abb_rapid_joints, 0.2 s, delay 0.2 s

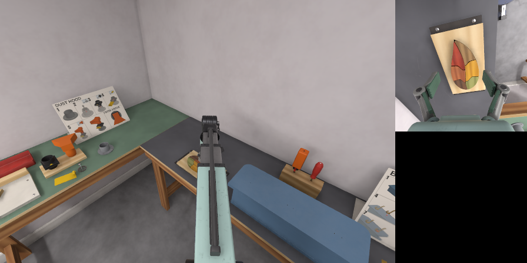R joints 52 94 81 60 0 -94 -41, 424 -469 124, 1 0 -100, 18 98 0, 88. Torso joints 637. Base. Camera 11 103 822, 52 -61 -60, -76 -65 0
MoveAbsJ [51.5,94.2,80.9,60.0,0.2,-93.9,-41.2], vmax, fine, tool0;
g_MoveTo 88.3;
Set_torso [637.0];
Set_base [0.0,0.0,0.0];

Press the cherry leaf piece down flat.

MoveAbsJ [53.3,96.9,66.7,46.0,0.2,-97.1,-43.0], vmax, fine, tool0;
g_MoveTo 96.0;
Set_base [-0.1,0.0,0.0];
